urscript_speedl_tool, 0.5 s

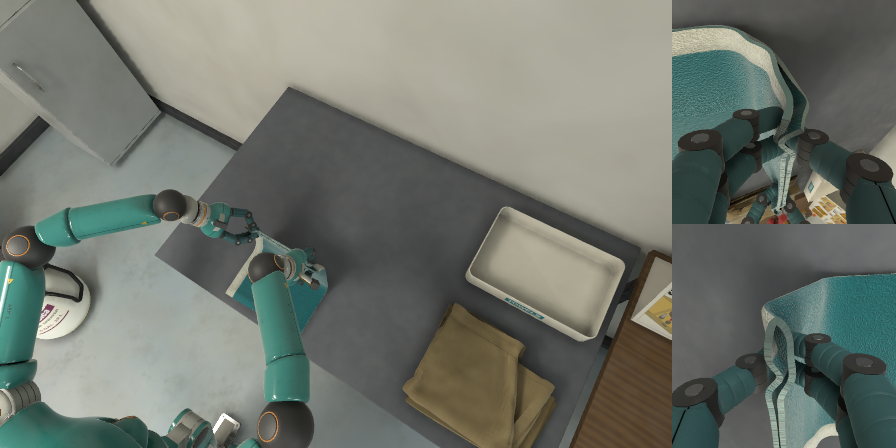R -175 1036 327, 22 92 32, -51 39 -77, 0, tips 0 -9 146, 12 4 146, -12 4 147. L -328 1029 425, 57 82 4, 49 -38 78, 0, tips 0 7 146, 12 -7 148, -12 -5 147. Base. Camera 1170, -9 92 39, 99 10 0

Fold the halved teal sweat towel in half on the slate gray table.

speedl(in_tool([0.001, 0.038, 0.015, 0.13, 0.00, 0.00]), a=5) # right
rq_move(255) # right
set_thumb([0.000, 0.000, 0.000]) # right
set_index([0.000, 0.000, 0.000]) # right
set_middle([0.000, 0.000, 0.000]) # right
speedl(in_tool([0.006, -0.050, 0.009, -0.12, 0.00, 0.06]), a=5) # left
rq_move(255) # left
set_thumb([0.000, 0.000, 0.000]) # left
set_index([0.000, 0.000, 0.000]) # left
set_middle([0.000, 0.000, 0.000]) # left
set_base([0.000, 0.000, 0.000])
